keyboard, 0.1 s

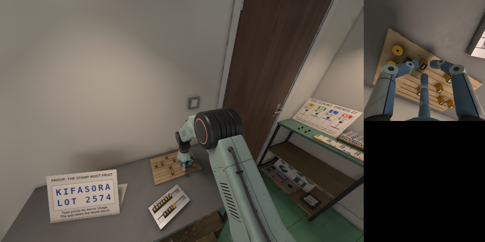R 22 669 521, 5 100 1, -93 5 -37, 28, tips 0 -22 147, 19 11 146, -19 11 146. Base. Camera 726, 0 52 85, 100 0 0

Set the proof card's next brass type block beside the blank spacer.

> f1 w2
